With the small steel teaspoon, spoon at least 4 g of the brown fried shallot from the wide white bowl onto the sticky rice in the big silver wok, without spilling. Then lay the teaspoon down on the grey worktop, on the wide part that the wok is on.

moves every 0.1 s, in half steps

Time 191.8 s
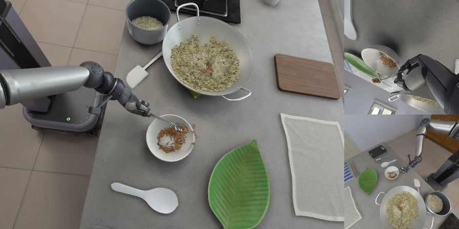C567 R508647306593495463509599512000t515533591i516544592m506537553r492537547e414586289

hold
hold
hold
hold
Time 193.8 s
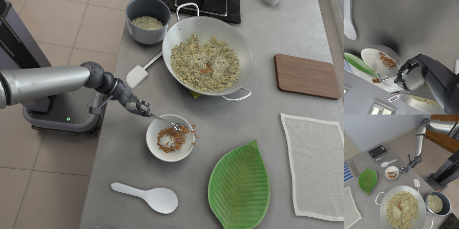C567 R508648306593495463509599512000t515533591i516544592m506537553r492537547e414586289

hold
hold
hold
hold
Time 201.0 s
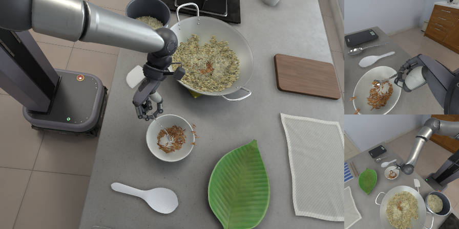C567 R509638300543573447412523459000t515533591i516544592m506537553r492537547e447568320

hold
hold
R497496504
hold
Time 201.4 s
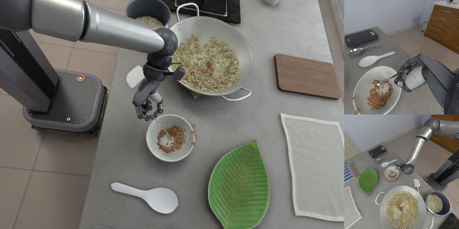C567 R509638300543573447412523459000t515533591i516544592m506537553r492537547e447568320

hold
hold
hold
hold
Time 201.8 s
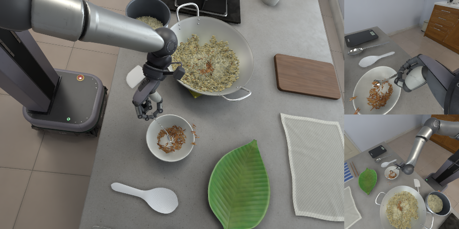C567 R509637300543573447412523459000t515533591i516544592m506537553r492537547e447568320

R495514522493506508500
R493532539486510516500
R491548549483512520500
R491552545485512519500
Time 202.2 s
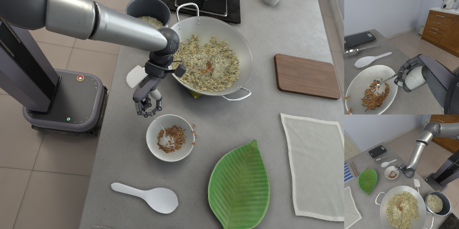C567 R508641304536573442409515461000t515533591i516544592m506537553r492537547e451572325

R495548531491510509500
R502540521496510502500
R519528520500510491500
R532518524504510485500
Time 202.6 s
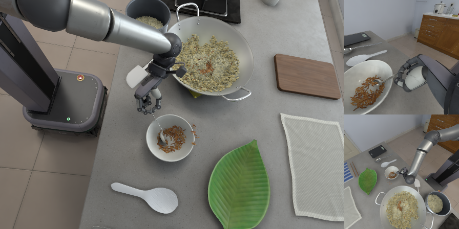C567 R508649308531571437406510466000t515533591i516544592m506537553r492537547e455580331

R539508525506508477500
R535504521508504471500
R520502510512498465500
R505502502515492462500
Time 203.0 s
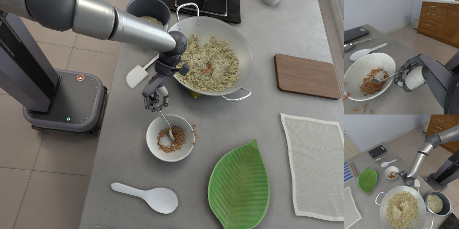C567 R514650311539569439408525470000t515533591i516544592m506537553r492537547e456581333

R493502495517488463500
R484502490519484462500
R481504489521484461500
R482506491522484458500
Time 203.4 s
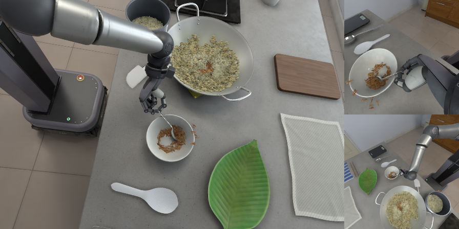C567 R513651310557564449418547467000t515533591i516543592m506537553r492537547e450574322

R486508494523490460500
R487508495525494461500
R490506498528498462500
R493504499531502463500
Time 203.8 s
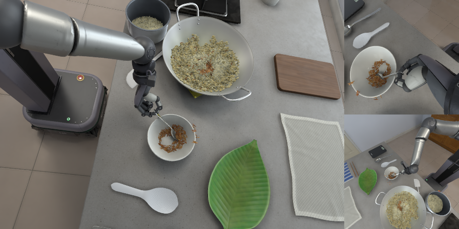C567 R512652309571557459430565470000t515533591i516543592m506537553r492537547e442570311

R493504499532504464500
R496502500532506466500
R496502500533508468500
R496500502536510469500
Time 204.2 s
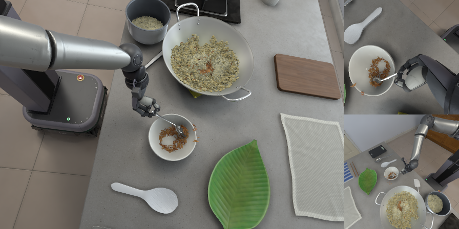C567 R511653309582548467446583487000t515533591i516543592m506537553r492537547e434571303

R494500501533510468500
R491498500530510465500
R488496497526510463500
R488496497525510459500
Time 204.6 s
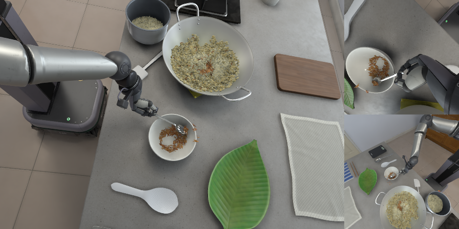C567 R511652308588537470463593506000t515533591i516543592m506537553r492537547e426574297

R488496497519508457500
R488496497514506455500
R488492497507504454500
R489488496502504454500
